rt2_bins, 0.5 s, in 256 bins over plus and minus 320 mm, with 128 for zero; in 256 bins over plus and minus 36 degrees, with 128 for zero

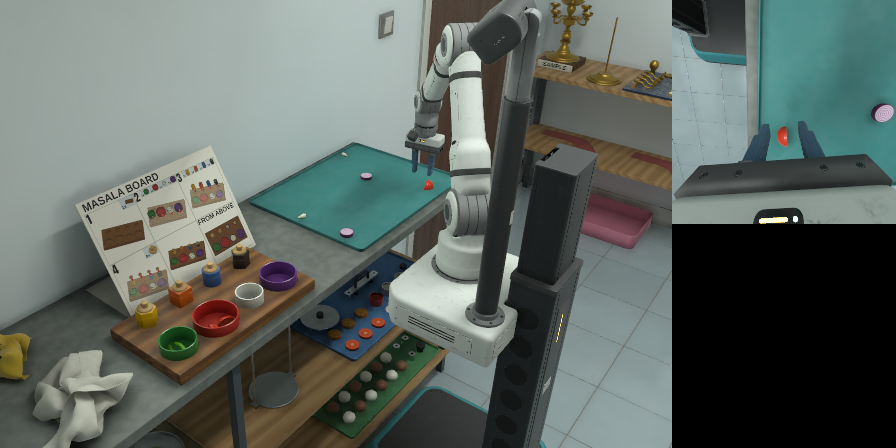R 392 -331 92, 0 1 -100, 99 17 0, 40. Base. Camera -558 1334 1043, 52 -68 -52, -79 -61 1

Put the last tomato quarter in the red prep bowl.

0 128 109 117 127 128 132 163 128 128 128
